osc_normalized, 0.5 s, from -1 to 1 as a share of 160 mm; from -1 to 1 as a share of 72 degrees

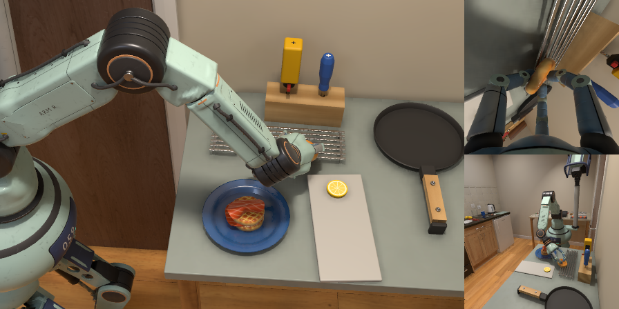R 562 229 44, 23 72 -66, 19 63 76, 20, tips 0 -20 146, 14 10 145, -14 10 145. Base. Camera 517 -639 1039, -9 64 -76, 99 14 0

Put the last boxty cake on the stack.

[-0.002, -0.008, 0.131, 0.007, 0.001, 0.000, 0.95, 0.000, 0.000, 0.000, -0.012, -0.004, -0.001, 0.010, -0.003, 0.001, 0.000, 0.000, 0.000]
